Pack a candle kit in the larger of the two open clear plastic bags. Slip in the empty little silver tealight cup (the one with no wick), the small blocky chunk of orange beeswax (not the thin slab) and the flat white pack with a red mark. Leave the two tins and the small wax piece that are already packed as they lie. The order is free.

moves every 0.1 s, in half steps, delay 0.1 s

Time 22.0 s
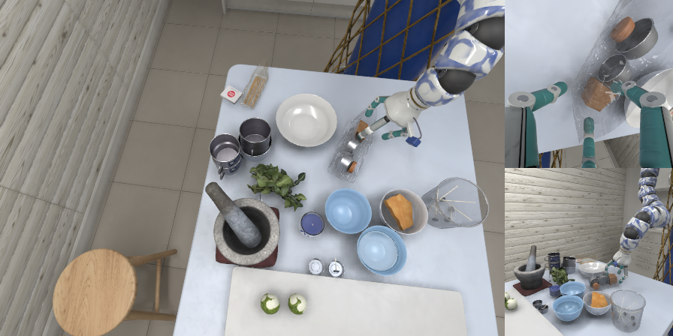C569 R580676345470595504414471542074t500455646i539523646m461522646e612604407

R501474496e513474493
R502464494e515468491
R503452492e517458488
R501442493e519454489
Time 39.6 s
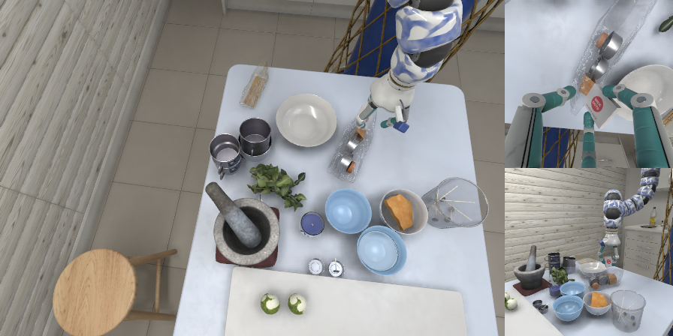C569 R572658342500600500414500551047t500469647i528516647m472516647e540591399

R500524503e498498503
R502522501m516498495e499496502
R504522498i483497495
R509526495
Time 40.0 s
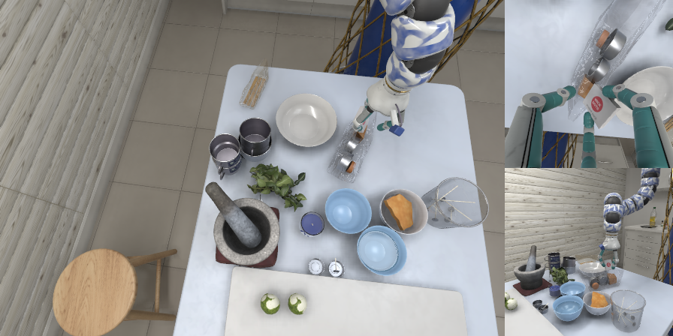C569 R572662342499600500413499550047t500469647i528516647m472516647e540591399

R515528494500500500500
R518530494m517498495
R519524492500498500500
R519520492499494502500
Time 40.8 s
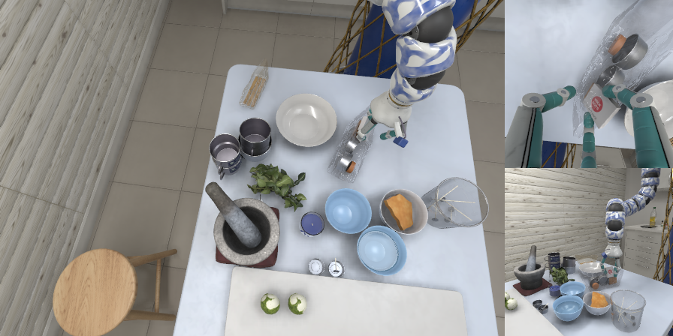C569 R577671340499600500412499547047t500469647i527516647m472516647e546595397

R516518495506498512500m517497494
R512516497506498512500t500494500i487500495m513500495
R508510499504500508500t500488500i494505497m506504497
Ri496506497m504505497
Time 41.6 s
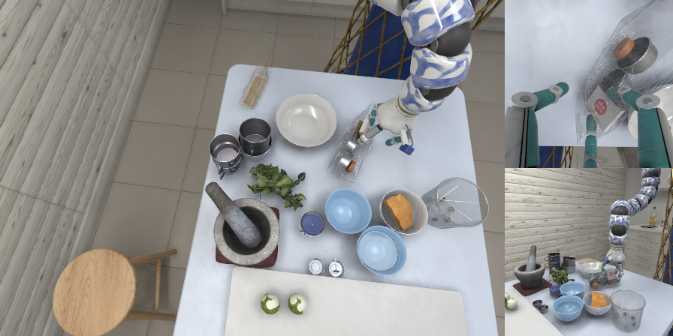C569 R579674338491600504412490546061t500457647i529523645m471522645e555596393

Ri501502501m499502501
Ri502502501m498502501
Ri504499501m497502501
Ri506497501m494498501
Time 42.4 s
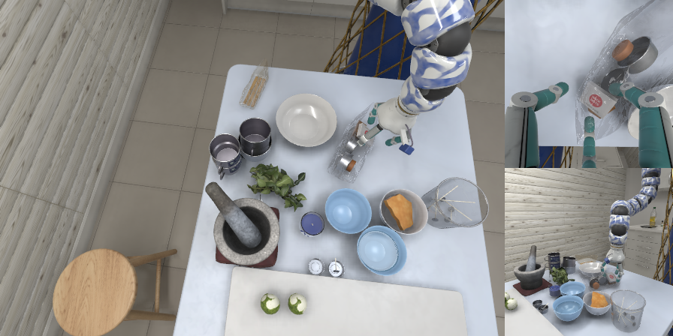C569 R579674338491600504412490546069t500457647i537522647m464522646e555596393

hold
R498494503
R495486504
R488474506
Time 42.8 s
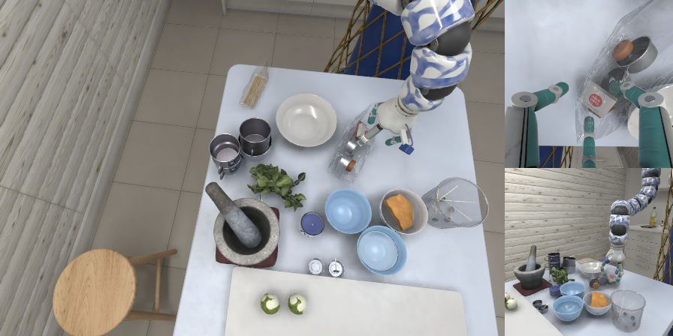C569 R579673339491600504412490546069t500457647i537522647m463522646e554596393

R487460507
R485444509e470466499
R485430506e466456499
R481424498491502498500
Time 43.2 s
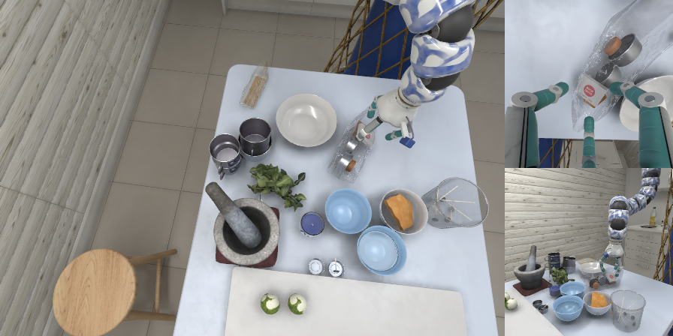C569 R576666340491600503412491546070t500457647i537522647m463522646e551593394

R477426487481504495500t500505500i496497500m504497500
R469440465462508491500
R463454443444514487500t500505500i496497500
R456466420431518484500t500501500i499499500m501500500e429520579
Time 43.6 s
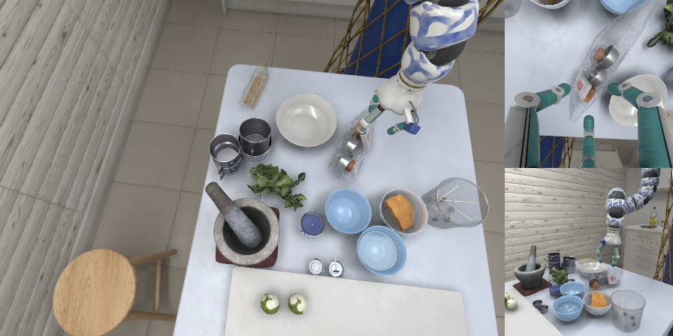C569 R572655336494599489413500549062t500461647i535520647m466519646e542587397

R451470404425520485500t500505499i494497499m505497499e452554582
R444472386428524485500t500502500i497499500m502499500e480580565
R439472374437526486500t500504499i495498499m504498499e508586539
R433474364451528488500t500499500i500500501m500500501e521562496
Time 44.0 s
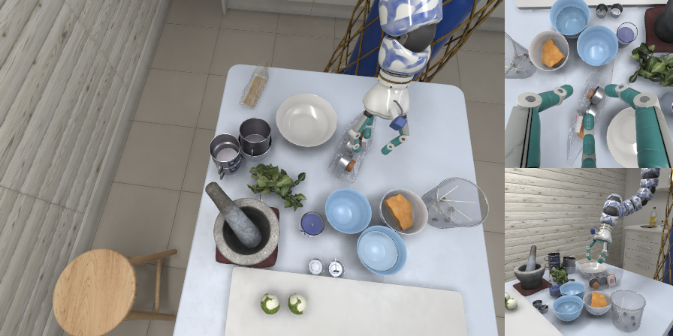C569 R563650319497588452421527555054t500465647i530518646m469518646e533593409

R432476363466528489500t500499500i501500500e525532458
R436480367481526485500e520504432
R441486378491522483500e517488417
R446486387496518479500
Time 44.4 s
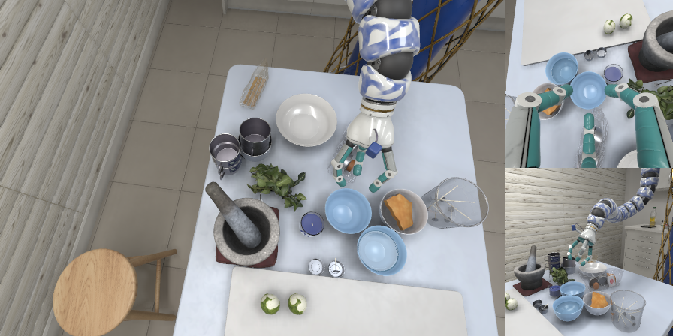C569 R552646295496579439433543560055t500464646i531518647m469518647e537600404

R453490400498516476500
R457490408501512473500
R458494414502510471500
R462496422499508469500
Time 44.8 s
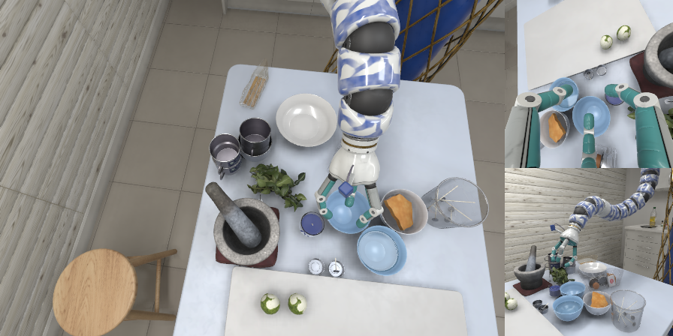C569 R543644278503579439445552565055t500464646i531518647m469518647e539596389

R465496427496506466500
R465500435494506465500
R466498433494504465500
R469500435493502464500
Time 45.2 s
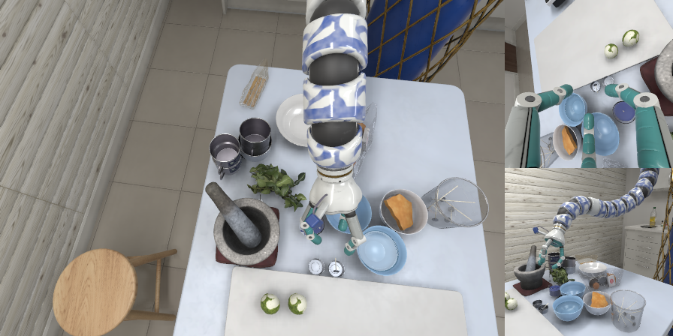C569 R537645266517577438459563566055t500464646i531518647m469518647e536592377

R475500448492502468500
R487498467
R495498486497500490500
hold
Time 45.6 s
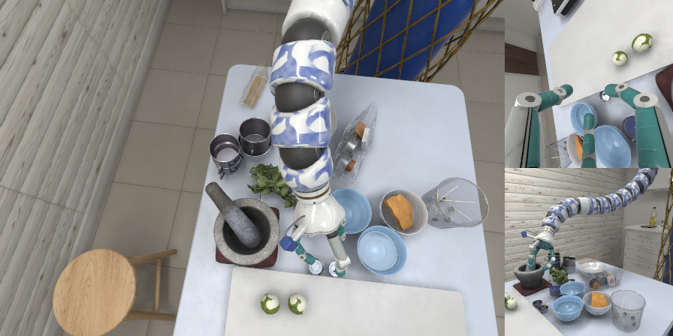C569 R533645257529570435471571564055t500464646i531518647m469518647e531587367

hold
R503498500
hold
R503504502e504502498
R503518502e504516498
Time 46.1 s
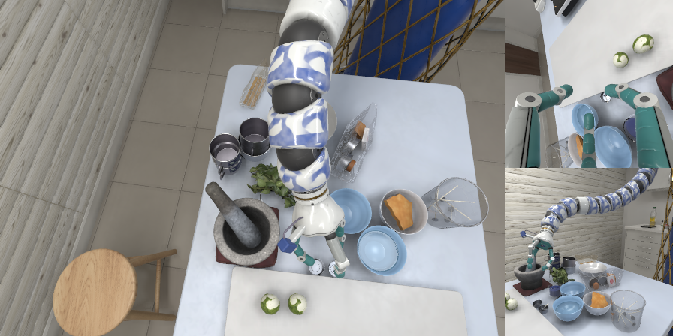C569 R533645257529570435471571564055t500464646i531518647m469518647e531586366

R502536501e501534498
R500552500e501550498
R502566501e501558498
R502568501e501560498
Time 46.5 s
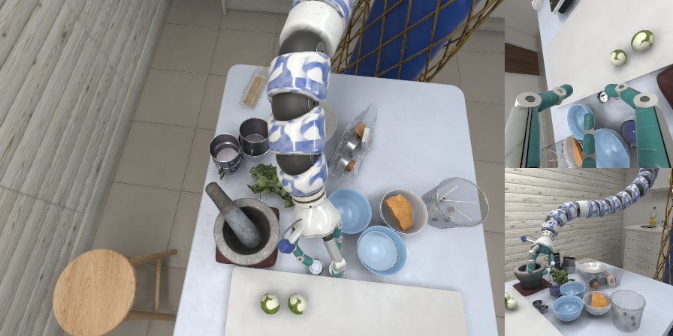C569 R533651257529570435471571564055t500464646i531518647m469518647e531591366

R500564503e500560500
R500558503e500558500
R502556501e500558500
R502552501e500558500
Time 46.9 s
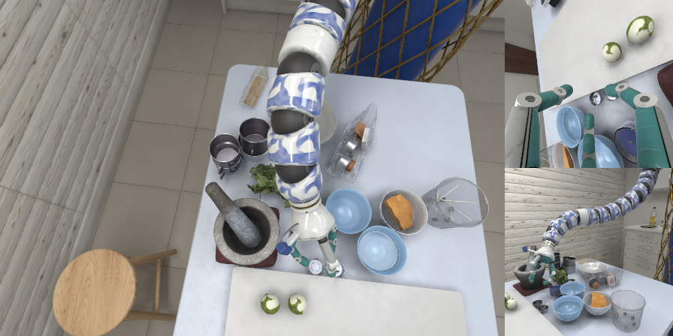C569 R533664257529570435471571564055t500464646i531518647m469518647e531603366

R502542501e499554502
R502526501e499536502
hold
hold
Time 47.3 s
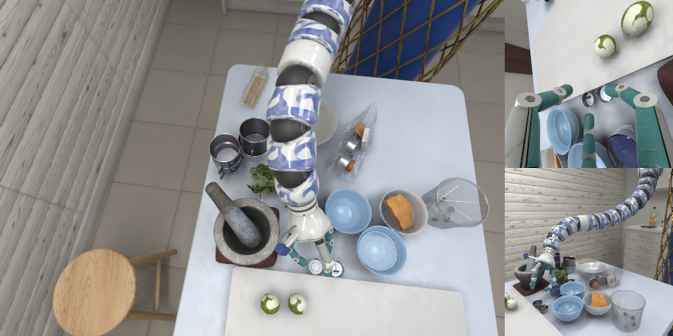C569 R533670257529570435471571564055t500464646i531518647m469518647e531610366

hold
hold
R503514492
R507530485500502500500
R510546477
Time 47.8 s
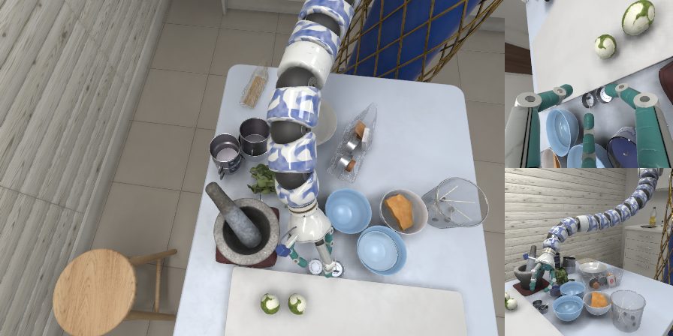C569 R533671256529570435471571564055t500464646i531518647m469518647e531610366

R513554477
R512550481
R509536489
R506528499
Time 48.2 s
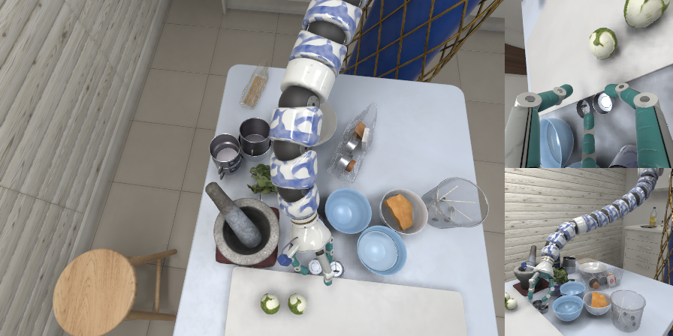C569 R535680252529570435472572564055t500464646i531518647m469518647e533607359

R505520504
R508512503
R506506502t500503500i497499500m504498500
R506504502t500505500i496499500m505497499
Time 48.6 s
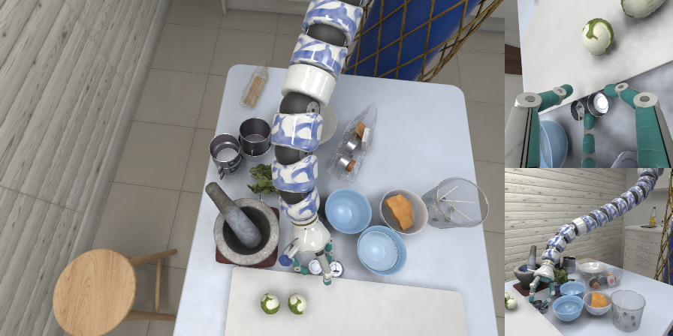C569 R536683252529570435472571564055t500464646i531517646m469518647e533607357

R504504501i496499501m505497500
Rt500505500i497499501m504498500
R502502501t500502500i499500500m502498500
R502502501t500505499i495497499m507496498
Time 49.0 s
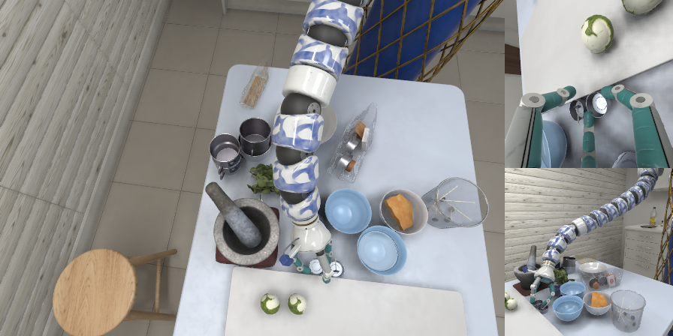C569 R536684253529570435472571564043t500470646i526515646m474515647e533607357

R502504501i495497498m507496497
Rt500505498i493497498m508496497
R502500501t500499501i500501501m500502500
R502496501i500502502m500503501
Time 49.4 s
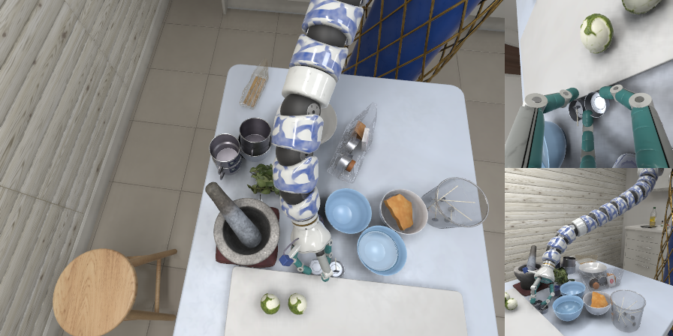C569 R536684252529570435472571564037t500475645i524512645m476512646e533606357

R502490501i500503502
R500478503
R498464506i501502501m502501500
R496444512
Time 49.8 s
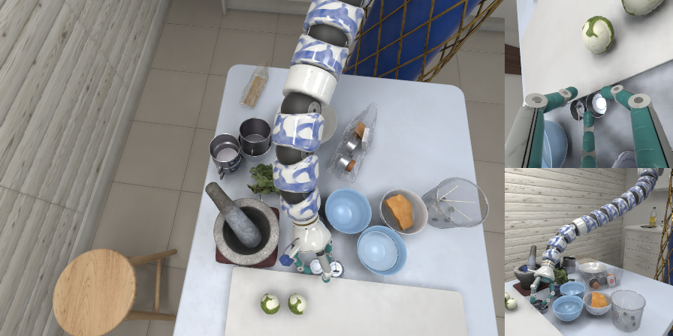C569 R536683253529570435472571564042t500472647i525515647m474515647e533607357

R494432521m502500500
R493422525i499500500
R495418526
R494432524i498500499m502499499
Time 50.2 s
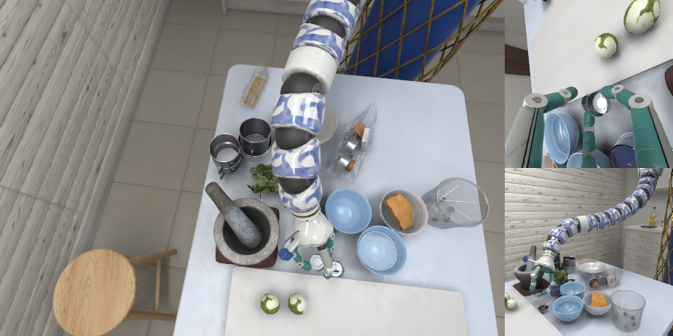C569 R534669256528570435472571564042t500472647i526515648m475515647e533610366

R495446519i498499499
R498462509m502499499
Ri498499499m502499499
Ri497499499
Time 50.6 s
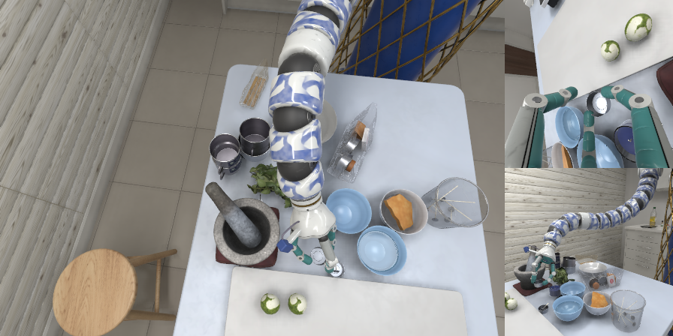C569 R533662258528570435472571564042t500472647i526515647m475515647e531609368

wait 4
R500498503i497499499
hold
Rm503499500
Ri497499499
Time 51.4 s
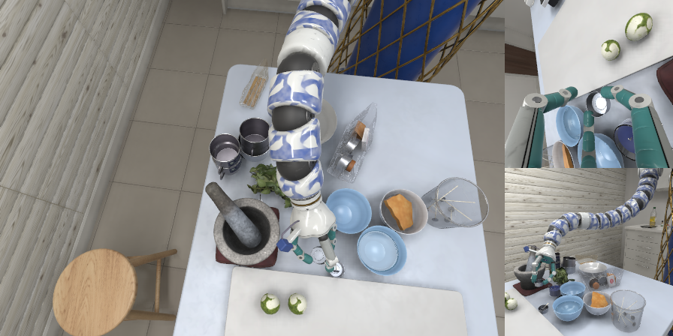C569 R533662258529570435472571564041t500472647i525514647m475514647e530609369

hold
Rm503500499
hold
R502496504499498504500
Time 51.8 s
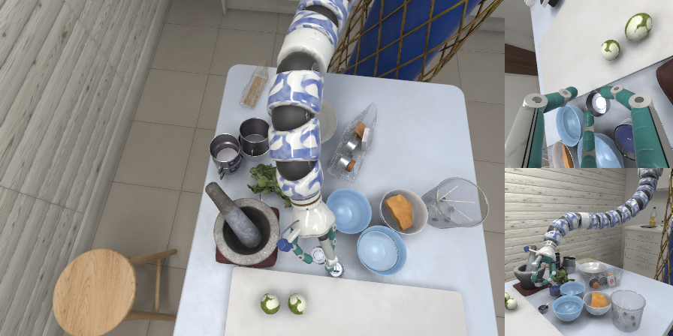C569 R533662258529570435472571564041t500472647i525514646m475514647e530609369

R504492511497490513500i496500500
R510486520496482528500
R514480531494470543500
R518476539493460555500
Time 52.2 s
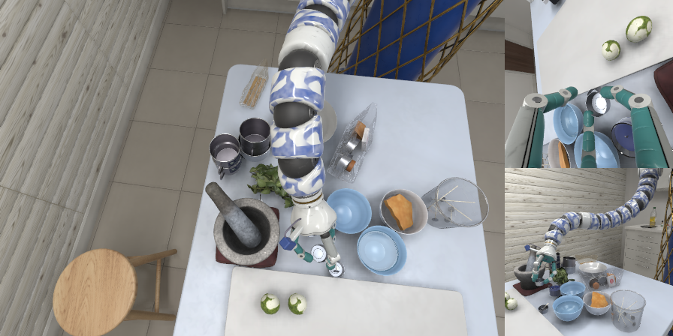C569 R534661260527571435464570562041t500472647i525514647m475514647e530610370

R518472545492454562500m504500499
R520476549492450565500
R522476550492448565500
R522476547492446565500i497500499
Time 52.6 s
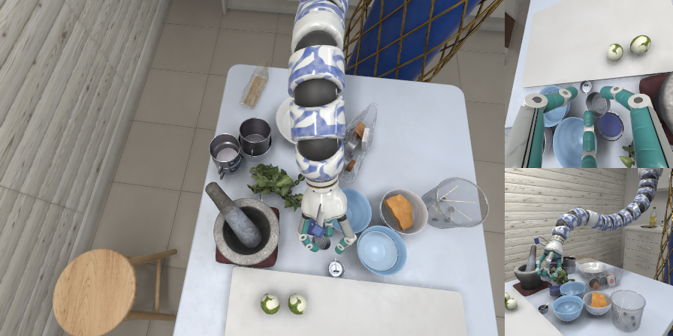C569 R537657267517576438429553546041t500472647i525514647m475514647e533612377

R522480550495446565500
R522482550496444563500
R522482550496442563500i496499499e495492539
R521482552498440562500i496499498
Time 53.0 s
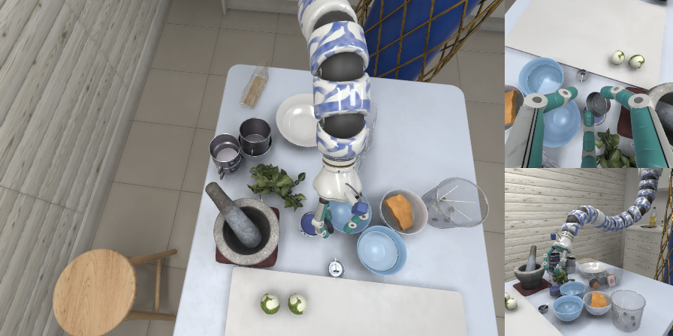C569 R540654276506578438404522518041t500472647i525514647m475515647e534613384

R521486554499440560500m504499498
R522486553500438558500
R522488553500438558500
R521492554501436557500m504499499
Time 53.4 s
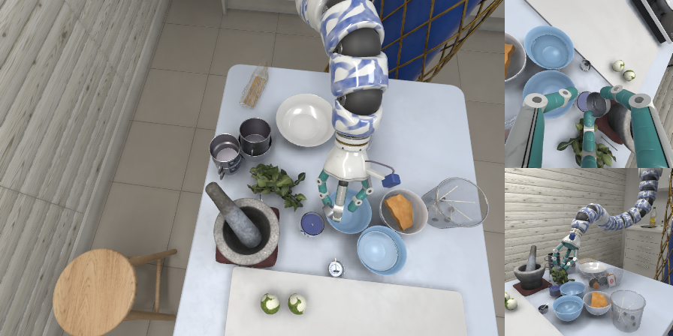C569 R543651284499578438402486483040t500472647i525514646m475514646e532612392

R521490554503434555500
R523494556505432552500
R520498556508432549500e479492534
R523498556507430546500m504499500e478492531
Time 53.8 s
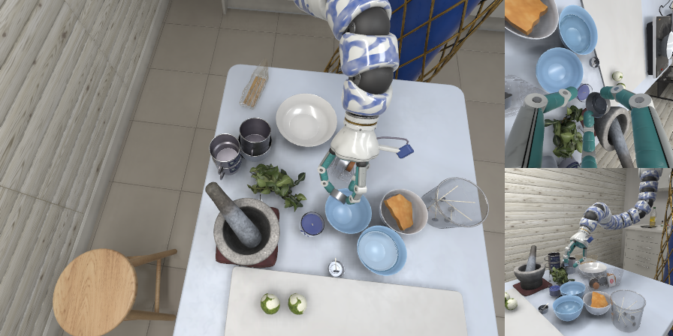C569 R547649294497578438425457450040t500472647i525514646m475514646e529610399

R521496554508428545500i497500500e478494528
R519498553510426543500e479496524
R518500555512424540500e477494520
R518502555513424535500e475488516
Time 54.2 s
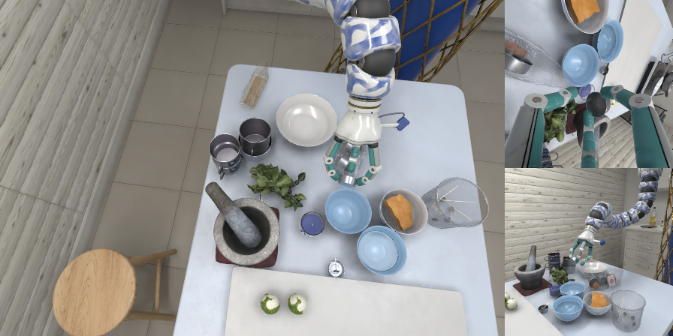C569 R550649303500581441465445424041t500472647i525514647m475514647e525609404

R518506555514422531500m504500499e471482511
R519506553515422527500i496499499e472480506
R519506553516420525500e476482502
R519508553517418521500i495499499e479486494
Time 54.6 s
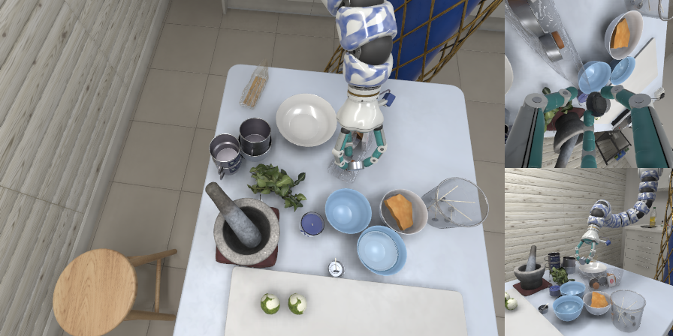C569 R554651313509586449513448415041t500472647i525514647m476514647e521607407

R521510552518418516500e484488485
R520512549517418511500e486494482
R519514548518420506500e486492476
R516516545516426505500e491494475
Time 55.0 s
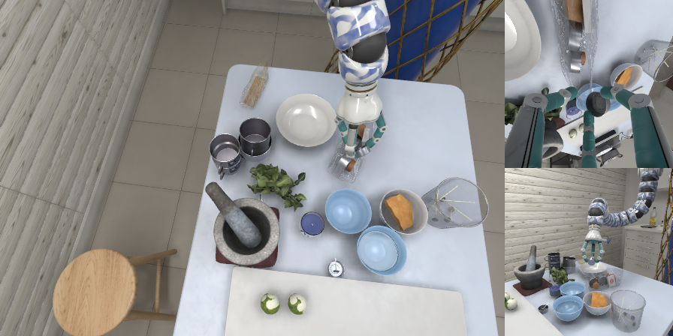C569 R558653323522592467561461431040t500472647i525514647m475514647e517605405

R516512535513438503500e498496473
R512510527510454500500e502502478
Re501500486
Rm504500498
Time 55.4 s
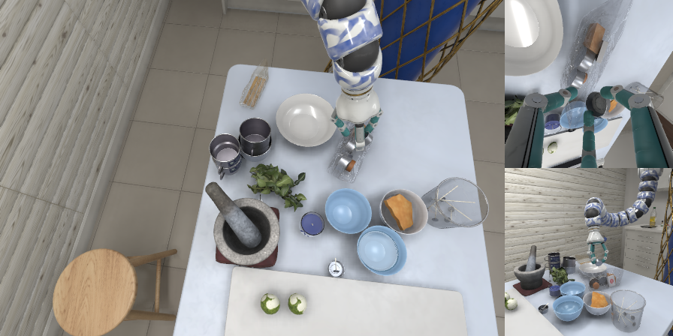C569 R560655329529594481580465452040t500472647i525514647m475514647e517605403

hold
hold
hold
hold
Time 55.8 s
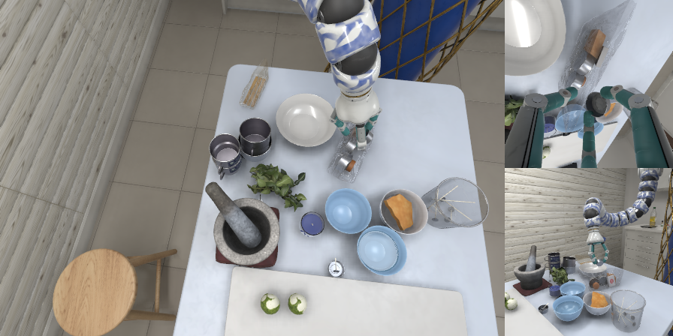C569 R560656330530594484582465455040t500472647i525514647m475514646e517604402

hold
R503500500
hold
Rm504499500
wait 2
Ri495500498
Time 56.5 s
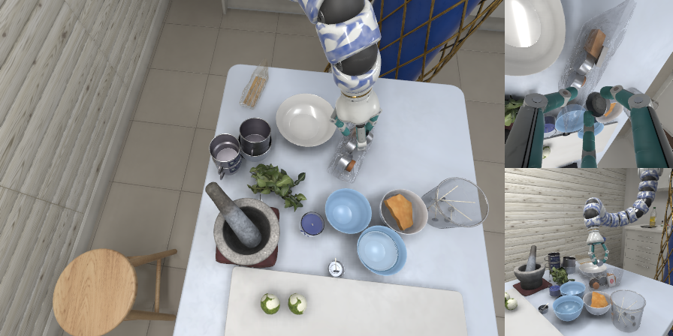C569 R560656330530594484582466455040t500472647i525514647m475514647e517605402

hold
hold
R503502500500498503500i496500499
R504508498
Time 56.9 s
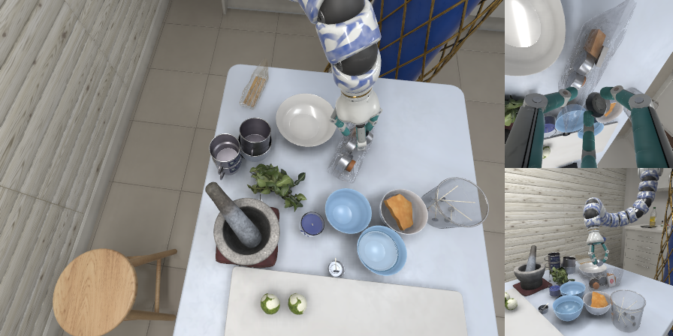C569 R560656330530594484582466455040t500472647i524514646m475514647e517605402

R504516498m505500498
R506524499
R506528499
R504528498
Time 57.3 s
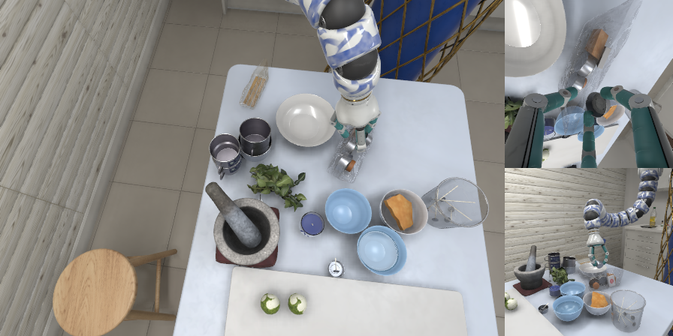C569 R561659330530594484583466455040t500472647i524514646m475514647e518606401

R504524498
R506518499i496500500
R506516499m505499499
R503516500
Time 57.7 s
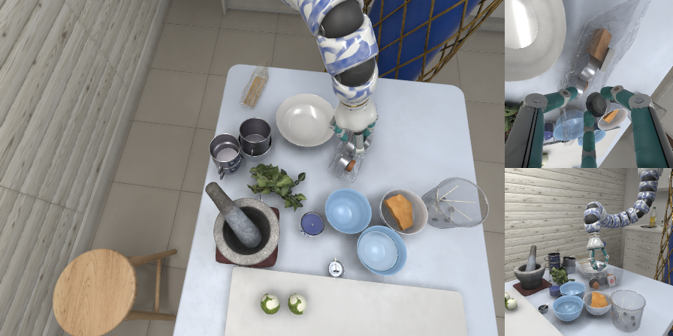C569 R561663329530594484583466455041t500472647i525515647m475514646e520608402

R499520502i496499499
R496522505
R496526505
R496526505
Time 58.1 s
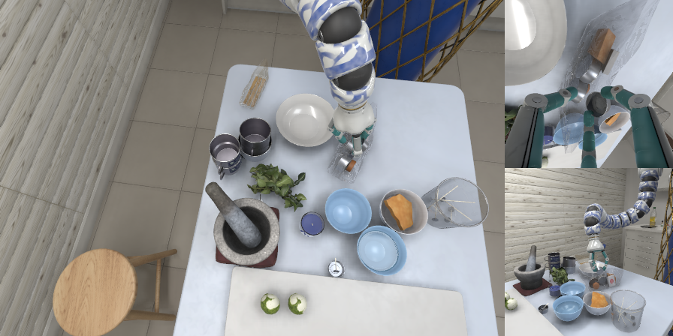C569 R561667330530594484583466455041t500472647i525515647m476514646e520611403

R498526503i496499498
R499526502
R500524500
R500520500t500496500i499501499m501501499
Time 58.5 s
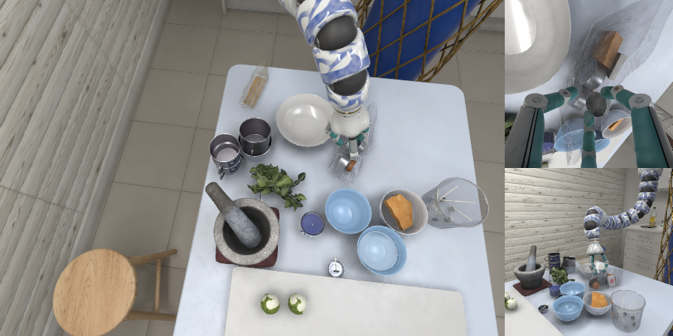C569 R560672330530594484583466455040t500472647i525514646m476514646e521613404

Rt500489500i506505500m494505500
Rt500490500i507506500m492506500
R503500500i508506500m492506500
Ri505502500m495502500
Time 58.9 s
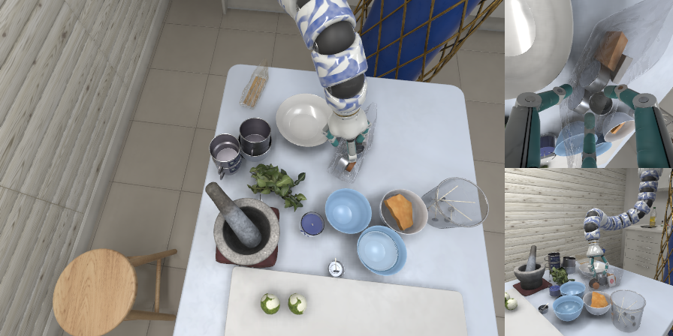C569 R560673330529594484583467455056t500462647i530519646m470519646e521614404

hold
hold
hold
hold
